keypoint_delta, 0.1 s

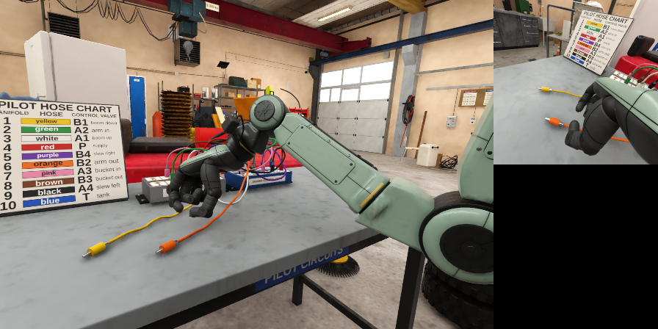R -116 196 474, -23 92 -32, -82 -1 58, 11, tips 22 35 129, 23 78 130, 8 52 89, -13 48 79. Camera 1100, 1 18 98, 100 -4 0

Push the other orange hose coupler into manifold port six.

R497504496500500500500500500t500499500i500500500m500500500r500500500
